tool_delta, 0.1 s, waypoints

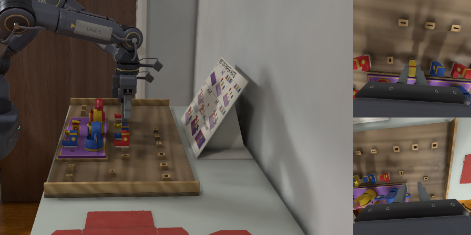R -128 447 1453, 0 100 0, 11 0 -99, 29. L -163 553 1732, 0 100 0, 11 0 -99, 18. Base. Camera 631, 1 30 95, 100 -4 0

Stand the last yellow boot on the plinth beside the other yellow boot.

R500500500500500500500 L496501440500500500496 B499499500
